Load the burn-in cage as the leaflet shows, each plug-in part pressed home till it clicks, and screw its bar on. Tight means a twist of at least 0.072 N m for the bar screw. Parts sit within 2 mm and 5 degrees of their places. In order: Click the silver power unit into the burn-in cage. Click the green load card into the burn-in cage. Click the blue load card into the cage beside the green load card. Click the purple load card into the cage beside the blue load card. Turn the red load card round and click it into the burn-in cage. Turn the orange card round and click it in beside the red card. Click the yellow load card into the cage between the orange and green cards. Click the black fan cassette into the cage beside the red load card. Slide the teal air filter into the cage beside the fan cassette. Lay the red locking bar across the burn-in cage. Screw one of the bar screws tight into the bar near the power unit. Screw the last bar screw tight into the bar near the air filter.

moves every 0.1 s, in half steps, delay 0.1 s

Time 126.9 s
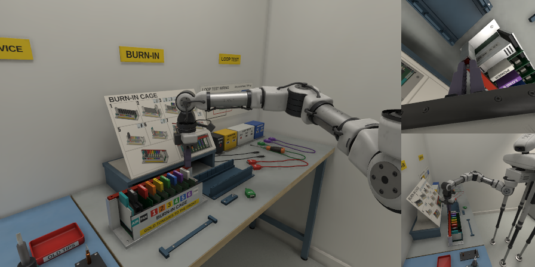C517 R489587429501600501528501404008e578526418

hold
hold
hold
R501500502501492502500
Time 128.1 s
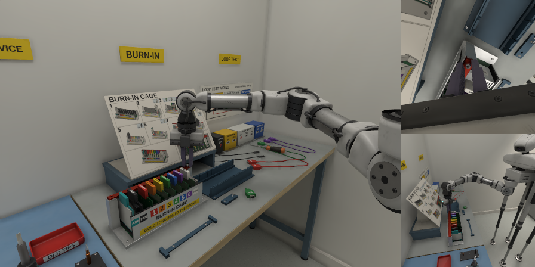C517 R489587428500600501597499524014e579530419

R500500500500376500500
R500500500500374500500
R500500500500374500500
R500500500502376499500
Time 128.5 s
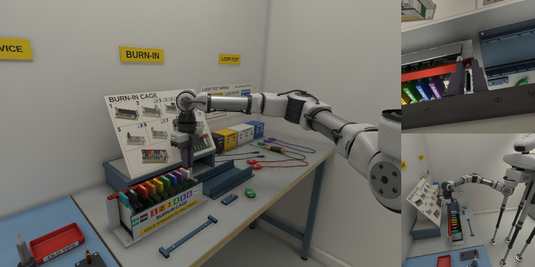C517 R489587428500600501544499590014e579533419

R500500500502376499500
R500500500500374500500
R500500500500374500500
R500500500500376500500
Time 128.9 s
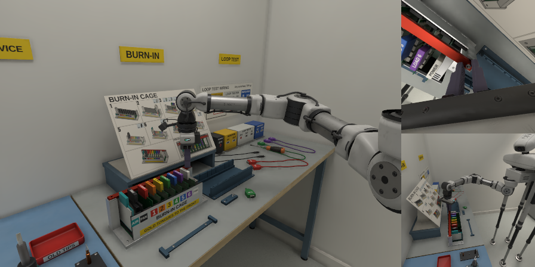C517 R489587428500600501469499595014e579534419

R500500500499376498500
R500500500499376498500
R500500500500374500500
R500500500500374500500
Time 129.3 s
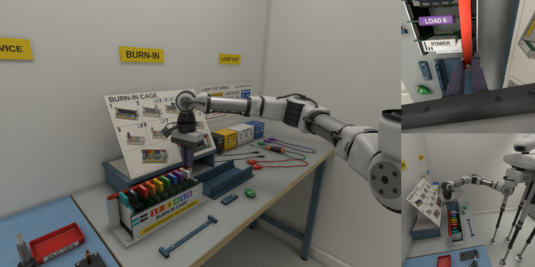C517 R489587428501600501407500538014e579536419

R500500500500374500500
R500500500500376500500
R500500500500376500500e496516502
R500500500500376500500
